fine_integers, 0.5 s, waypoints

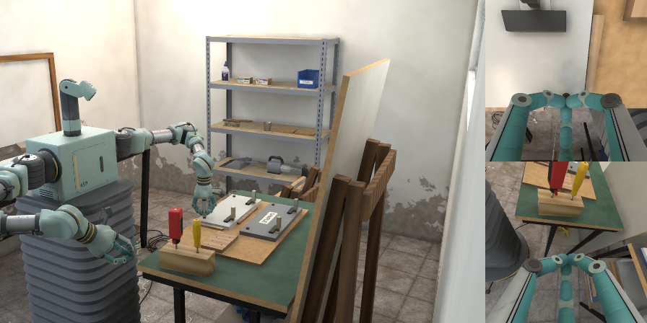R 456 -220 182, 22 71 -67, 92 -38 -9, 0, tips 0 -5 145, 5 7 148, -8 5 149. L 338 399 46, 0 0 -100, 54 -84 0, 2, tips 0 9 133, 8 -5 133, -8 -5 133. Base. Camera 1343 -1160 859, -44 85 -29, 88 47 1
45632,-21962,18177,-20842,-13392,-8469,0,0,-508,14494,488,680,14772,-793,460,14860,33830,39903,4567,-30158,-8777,14,209,0,876,13254,800,-472,13252,-786,-455,13272,0,0,0

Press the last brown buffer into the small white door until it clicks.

45580,-22032,18187,-20834,-13389,-8471,0,0,-480,14468,-112,180,14472,-105,264,14553,33780,39810,2865,-30145,-8772,14,0,0,-100,12752,-302,167,12559,397,185,12567,0,-3,-3
